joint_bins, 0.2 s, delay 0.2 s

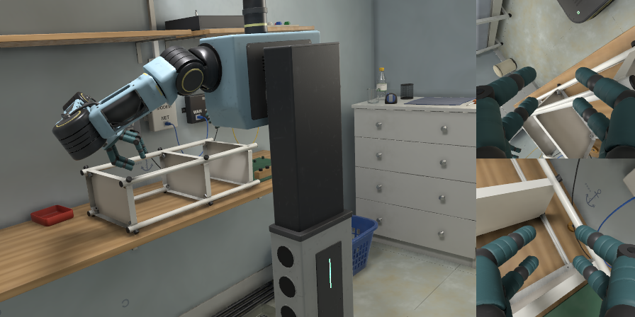R joints 31 54 -25 95 -95 57 -149, 589 -245 1088, 53 57 -63, 85 -40 34, 38, tips 19 -27 131, 19 27 131, -19 27 131, -19 -27 131. L joints 28 60 -29 105 -76 97 81, 380 224 1056, -29 -56 -78, 57 55 -61, 38, tips 19 27 131, 19 -27 131, -19 -27 131, -19 27 131. Torso joints 824. Base. Camera -832 850 1346, 74 -63 -23, -66 -75 -8

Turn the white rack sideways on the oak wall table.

150 99 99 105 79 133 137 87 128 128 128 128 128 128 128 128 128 128 128 128 145 108 99 146 83 138 141 87 128 128 128 128 128 128 128 128 128 128 128 128 128 128 128 128
